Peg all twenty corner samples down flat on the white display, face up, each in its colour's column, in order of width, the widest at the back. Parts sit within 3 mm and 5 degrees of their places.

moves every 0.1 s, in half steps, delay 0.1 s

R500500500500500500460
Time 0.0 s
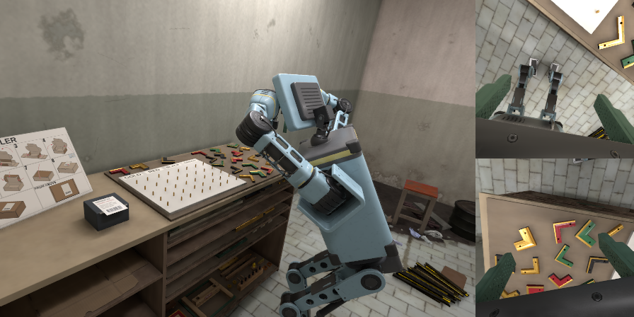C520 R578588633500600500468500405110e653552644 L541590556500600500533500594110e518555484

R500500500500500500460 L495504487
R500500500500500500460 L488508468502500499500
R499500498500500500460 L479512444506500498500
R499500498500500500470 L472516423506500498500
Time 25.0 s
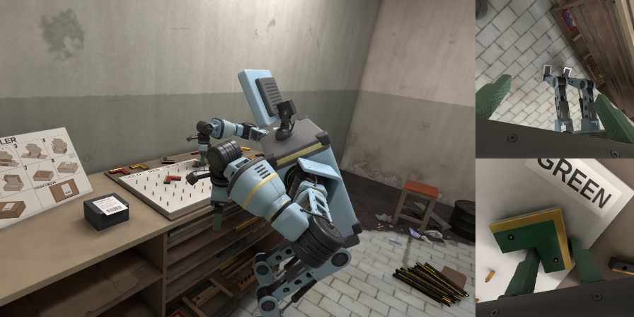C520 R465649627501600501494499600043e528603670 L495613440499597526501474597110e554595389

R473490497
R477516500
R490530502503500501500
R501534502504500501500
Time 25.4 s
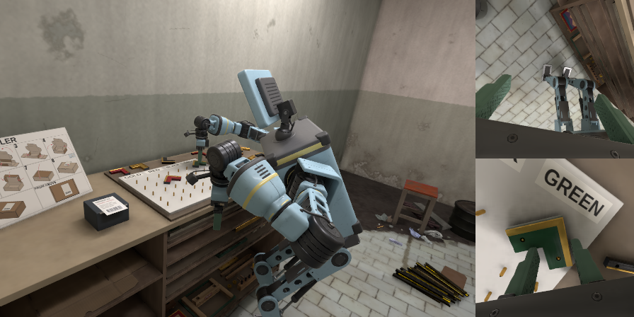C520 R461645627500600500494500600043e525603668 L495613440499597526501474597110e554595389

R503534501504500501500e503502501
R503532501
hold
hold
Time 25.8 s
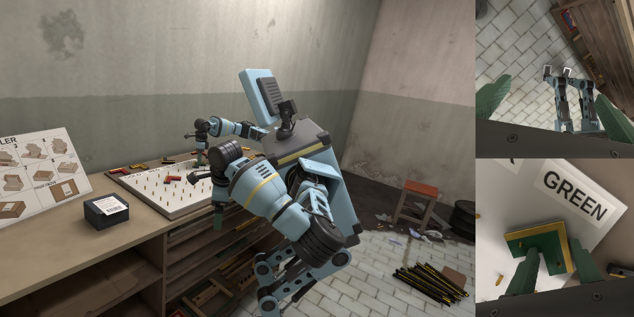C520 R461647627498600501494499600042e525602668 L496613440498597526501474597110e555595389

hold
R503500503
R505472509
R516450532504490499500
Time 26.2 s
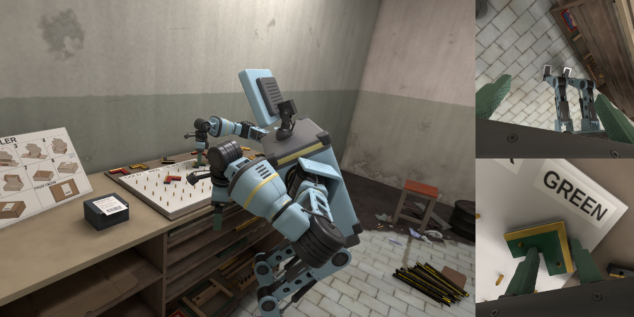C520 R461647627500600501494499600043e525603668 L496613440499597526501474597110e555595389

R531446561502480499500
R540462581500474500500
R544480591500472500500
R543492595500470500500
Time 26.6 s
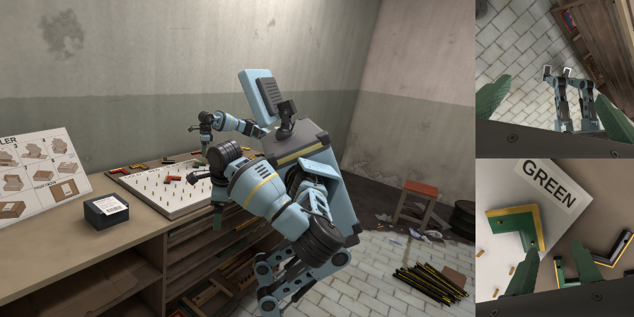C520 R467637638500600502482498598043e533600672 L495613440499597526501474597110e555595389

R545498594499470498500
R545498594499470498500
R545500594500470500500
R546502596500470500500
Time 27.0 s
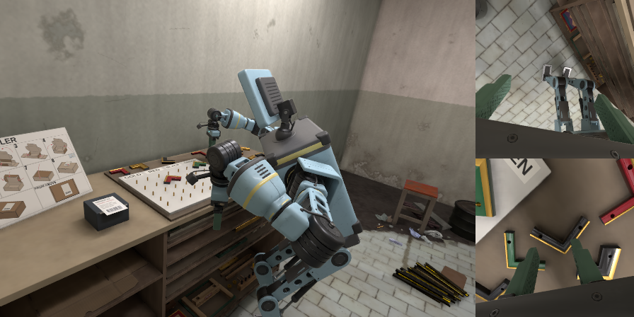C520 R476636659500600502460499592043e549599678 L495613440499597526501474597110e555595389

R545500594502470499500
R545498594502470499500
R544500592499470498500
R544500592499470498500
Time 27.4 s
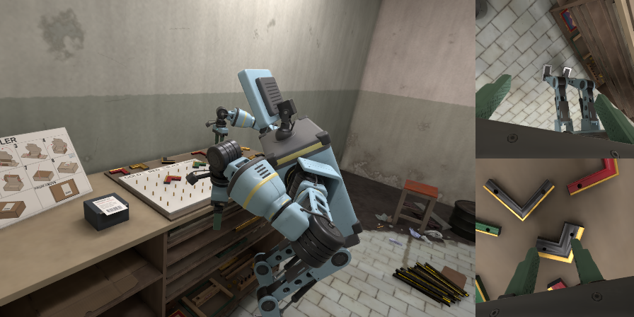C520 R486636679500600502441498581043e562598680 L495613440499597526501474597110e555595389

R542500593500470500500
R545500594500470500500
R545502594500470500500e520502503
R545504594500470500500e513504502
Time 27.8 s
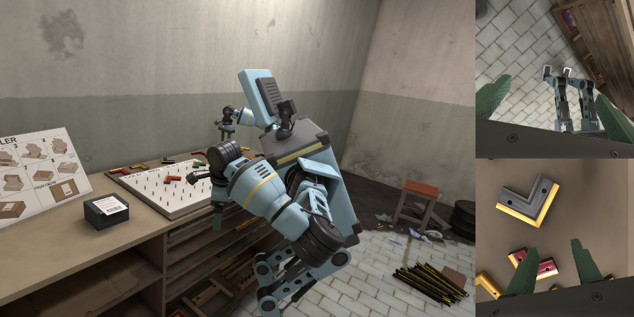C520 R496636700500600501425499566043e569598681 L495613440499597526501474597110e555595389

R544506592500470500500e505504502
R544512591500470500500
R542518593502470499500
R541520589502470499500
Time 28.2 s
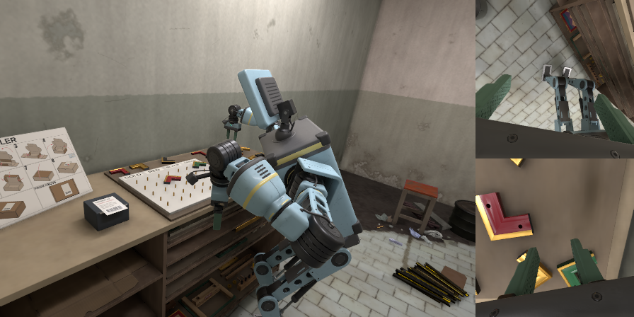C520 R506637720500600500412500547043e571598681 L495613440499597526501474597110e554595389

R538516582500472500500
R530510564500480500500
R518504544502486499500
R508502523502492499500
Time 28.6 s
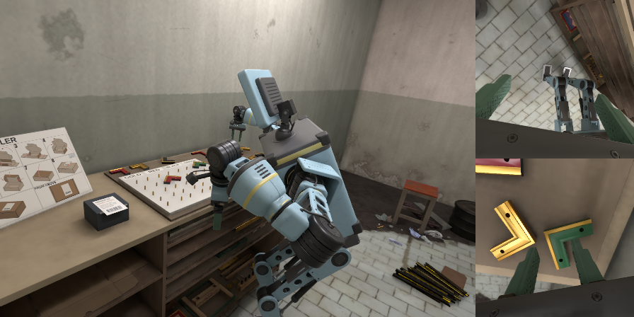C520 R515641737500600500405500530043e565598681 L495613440499597526501474597110e554595389

hold
hold
hold
R501514508
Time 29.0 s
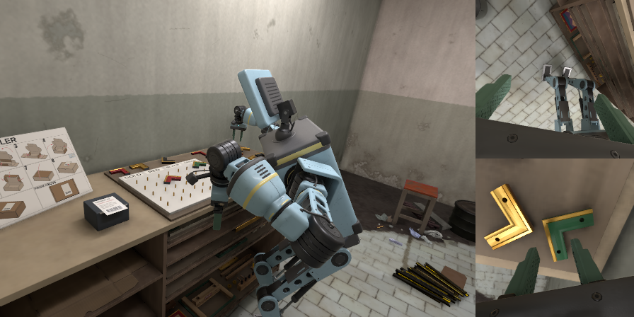C520 R516641740500600500404500527043e563598680 L495613440499597526501474597110e554595389

R504530516502500499500
R503544514
R502548506
R501542502
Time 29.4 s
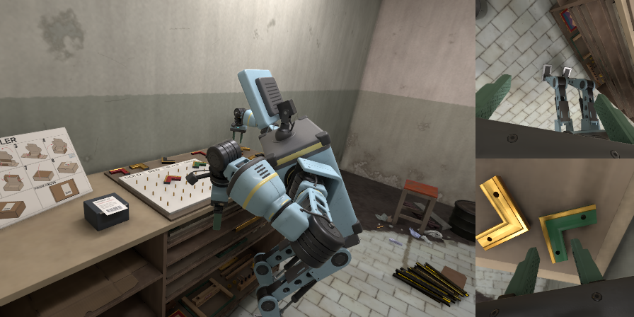C520 R516645742500600501404500527043e562599680 L495613440499597526501474597110e554595389

R501528502
R500514500
hold
hold
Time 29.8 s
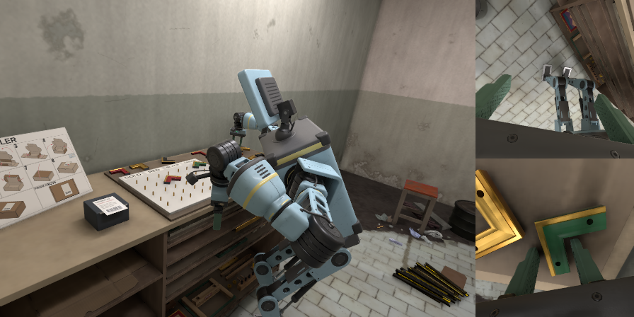C520 R516653743500600501404500527043e562600680 L495613440499597526501474597110e554595389

R500500500500500500460
R500500500500500500460
R500500500500500500460
hold
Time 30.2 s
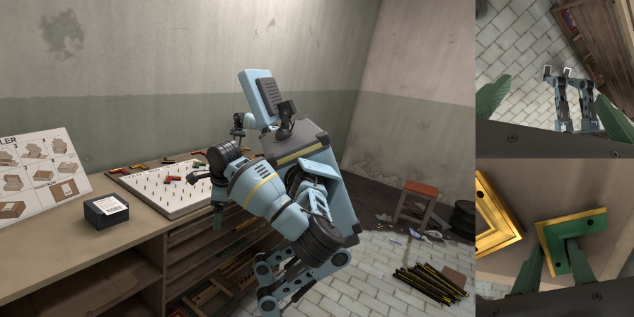C520 R517653743500600501404500527026e563600680 L495613440499597526501474597110e554595389

R500496500
R500476500
R499452496500502500500
R494434479500510500500
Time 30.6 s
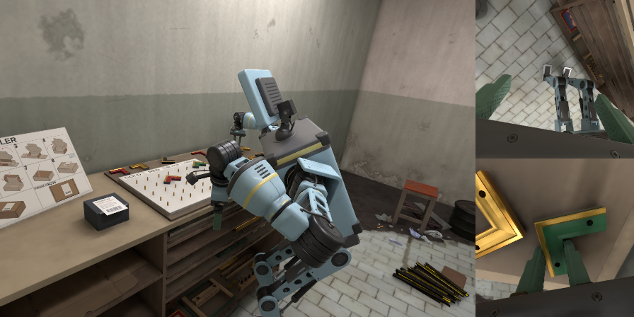C520 R517651743500600501404500527025e563600680 L495613440499597526501474597110e554595389

R489426459500522500500
R488442445500530500500
R488464436498536501500
R486486433498538501500
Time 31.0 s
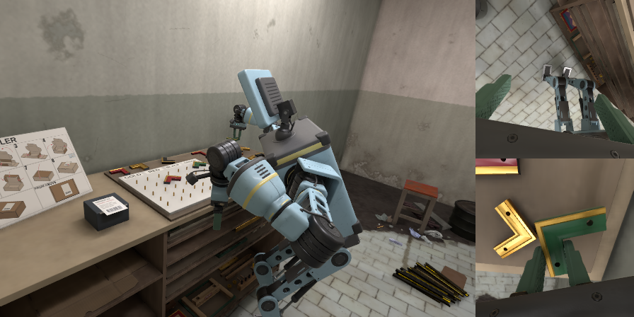C520 R514637735500600502408500540025e568598681 L495613440499597526501474597110e554595389

R484496433498538501500e530506500 Le499500498
R484502433497536499500
R484502431498538501500
R486502433500538500500
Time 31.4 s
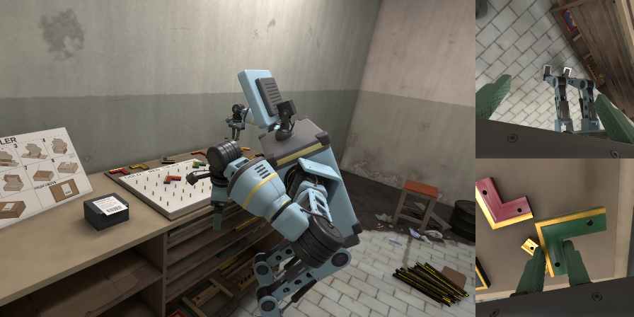C520 R511635721500600501423500564025e575598681 L495613440499597526501474597110e554595389

R484500431498538501500
R484500433498538501500
R484500433500538500500
R484500433500538500500
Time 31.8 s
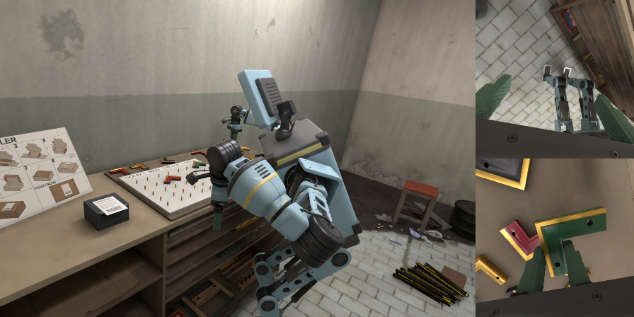C520 R508636706500600501444499583025e579598680 L495613440499597526501474597110e554595389

R484500433498536501500
R486500433498536501500
R486500433500538500500e492508503
R484500433500538500500
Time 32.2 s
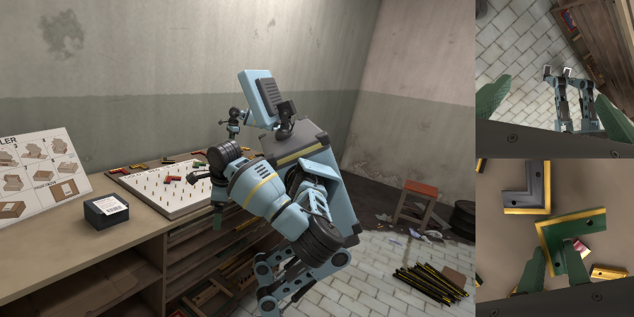C520 R504636691500600501469499595025e579597680 L495613440499597526501474597110e554595389

R482500434498538501500
R484502433497538499500
R486500433500538500500
R486500433500538500500
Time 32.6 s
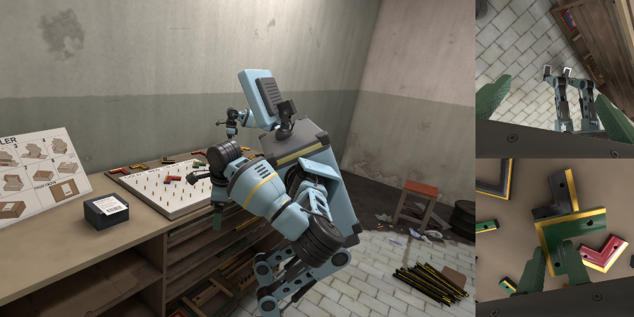C520 R501636679500600501493499600025e576598680 L495613440499597526501474597110e555595389

R484500433500538500500
R484500433500538500500
R484500433498536501500
R484500433498538501500
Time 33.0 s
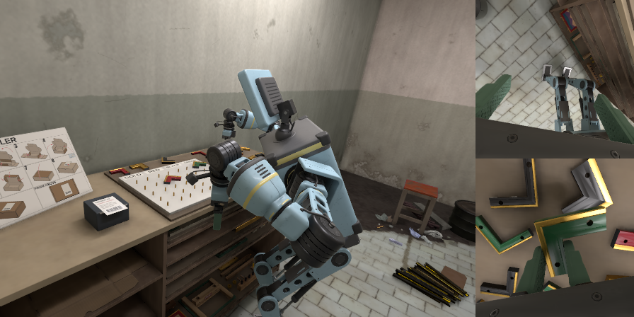C520 R498636662500600501525499597025e570598681 L495613440499597526501474597110e555595389

R484500433500538500500
R486500433500538500500
R486500433500538500500
R484500433500538500500
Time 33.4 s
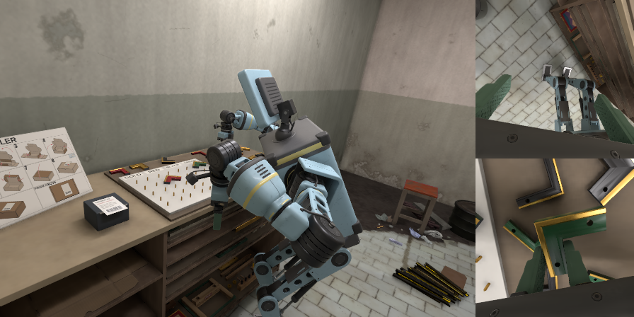C520 R494636648500600501550499586025e562598680 L495613440499597526501474597110e554595389

R484500433500536500500
R484500433498538501500e448496491
R485500435498538501500e448494487
R484500433500538500500e443496484
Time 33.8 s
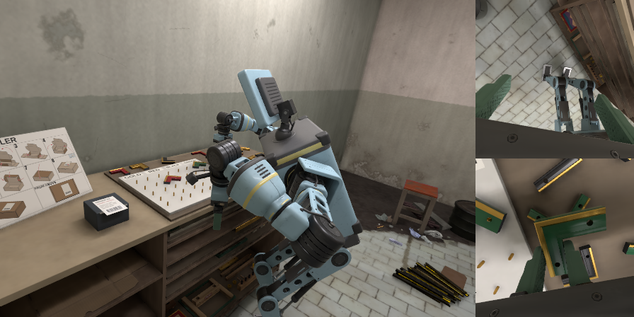C520 R491636633500600500572500569025e550599678 L495613440499597526501474597110e555595389

R486502433500538500500
R484502433500538500500
R485506435500536500500
R484514433500538500500
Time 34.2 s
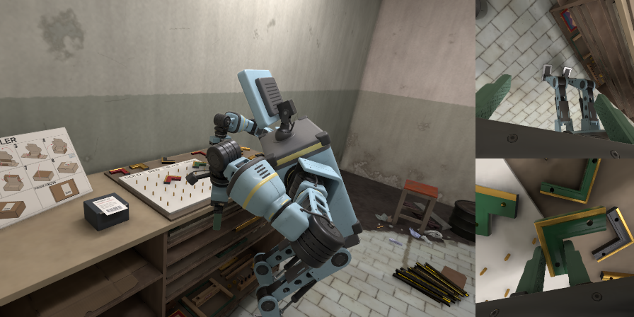C520 R488636618500600500589500546025e538598674 L495613440499597526501474597110e554595389

R484518433498538501500
R485518435498536501500
R487518441500534500500
R490512455500526500500e463494473
